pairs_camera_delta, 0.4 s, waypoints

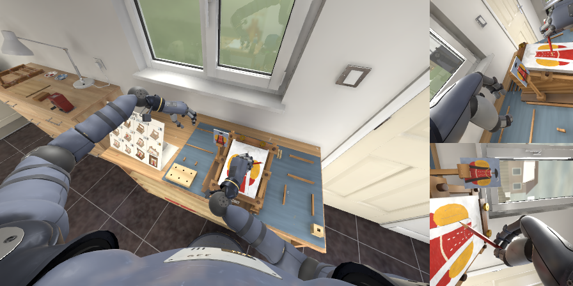R 146 88 598, 78 -2 62, -14 -98 14, 3, tips 15 38 124, 24 56 125, 5 56 125, -10 43 56, -22 42 51. L -129 -89 668, 26 54 80, -94 33 7, 40, tips 15 -19 125, 24 -74 126, 6 -75 125, -10 -40 66, -21 -39 59. Base. Head 6 52. Camera 1559, 0 -61 -79

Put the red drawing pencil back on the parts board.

R: position x=+155 y=+41 z=-4 rotation rx=-7.8 ry=-12.3 rz=+21.6 grip=-3 thumb thumb_x=+1 thumb_y=+12 thumb_z=-4 index index_x=-1 index_y=-6 index_z=-2 middle middle_x=+0 middle_y=-5 middle_z=-2 ring ring_x=+0 ring_y=+0 ring_z=+0 little little_x=+0 little_y=+0 little_z=+0 | L: position x=+1 y=+0 z=+0 rotation rx=+0.0 ry=-0.1 rz=+0.0 grip=-1 thumb thumb_x=+1 thumb_y=+0 thumb_z=+0 index index_x=+0 index_y=+0 index_z=+0 ring ring_x=+0 ring_y=+0 ring_z=-1 little little_x=+0 little_y=+0 little_z=-1 | base forward=+0 left=+0 turn_left=+0.0
